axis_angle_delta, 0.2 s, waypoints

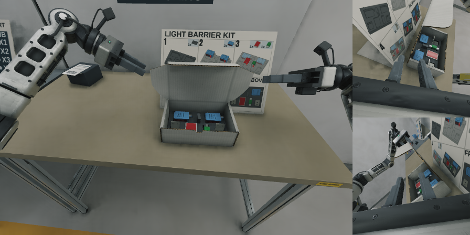R 556 -184 189, -5 99 -9, 87 0 -50, 32. L 551 203 193, 23 -79 -57, -96 -28 0, 30. Base. Head 10 42. Camera 122 14 394, 73 13 -67, 17 -98 0

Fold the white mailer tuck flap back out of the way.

right position: 1.1 -0.1 -0.1; rotation: -0.60 -0.80 -0.06 16.0
left position: 0.0 0.0 0.0
